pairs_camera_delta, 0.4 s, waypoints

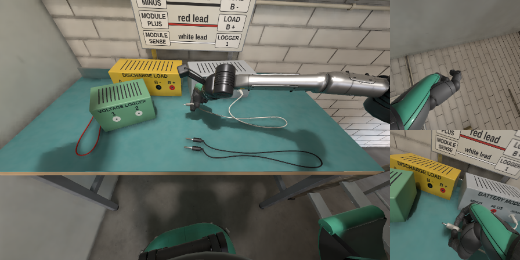R -14 -95 523, -40 56 73, 4 -78 63, 1, tips 18 35 106, 19 56 107, 7 45 63, -10 43 56, -22 41 51. L -201 -332 -181, 60 -80 4, 75 54 -39, 0, tips 51 -87 73, 17 -80 125, 4 -87 125, -13 -88 121, -28 -92 108. Base. Head -12 40. Camera 400, 4 -65 -76

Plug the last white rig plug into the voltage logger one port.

R: position x=-59 y=+13 z=-36 rotation rx=+6.2 ry=+6.0 rz=+21.6 grip=-1 thumb thumb_x=+1 thumb_y=+9 thumb_z=-4 index index_x=+2 index_y=-11 index_z=-6 middle middle_x=+0 middle_y=-1 middle_z=+1 ring ring_x=+0 ring_y=+0 ring_z=+0 little little_x=+0 little_y=+0 little_z=+0 | L: position x=+0 y=+0 z=+0 rotation rx=-0.1 ry=-0.6 rz=+0.4 thumb thumb_x=+1 thumb_y=+0 thumb_z=+0 index index_x=+0 index_y=+0 index_z=+0 ring ring_x=-1 ring_y=+0 ring_z=+0 little little_x=+0 little_y=-1 little_z=-1 | base forward=+0 left=+0 turn_left=+0.0
